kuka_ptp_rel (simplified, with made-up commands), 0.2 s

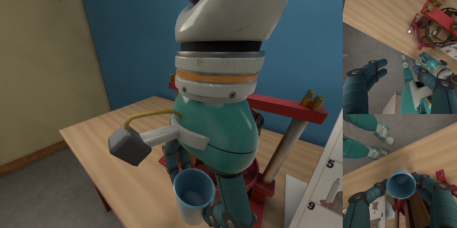R joints 95 39 -89 124 -97 75 -105, 299 -33 168, 0 0 -100, 87 50 0, 42, tips 0 -29 145, 12 31 147, -12 29 146. L joints 110 59 -68 105 -67 99 -31, 400 120 421, 0 -1 -100, -24 -97 1, 54, tips 0 36 145, 12 -35 147, -12 -35 146. Torso joints 482. Base. Head 0 28. Camera 199 0 345, 88 0 -47, 0 -100 0

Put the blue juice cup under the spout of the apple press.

R: PTP_REL {A1 -4.29, A2 -5.33, A3 -3.53, A4 -6.17, A5 -5.68, A6 -2.61, A7 -2.97}
R: GRIP(27.4)
